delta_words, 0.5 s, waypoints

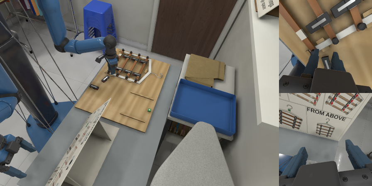R -373 743 220, 47 88 -13, 6 -18 -98, 94. L -112 855 850, 0 100 1, 47 0 -88, 32. Base. Camera 920, 7 78 62, 100 -8 0

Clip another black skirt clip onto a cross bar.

R right 0 tipaway 0 L left 30 down 3 near 28 ccw 26 B500500500
